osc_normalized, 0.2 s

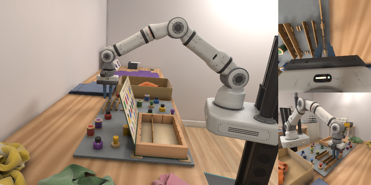R 706 170 64, -1 0 -100, 97 24 0, 17. Camera 286 1101 402, 24 -93 -29, -96 -27 7

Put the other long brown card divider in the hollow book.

[-0.007, 0.007, -0.110, 0.000, 0.000, 0.000, 0.69]
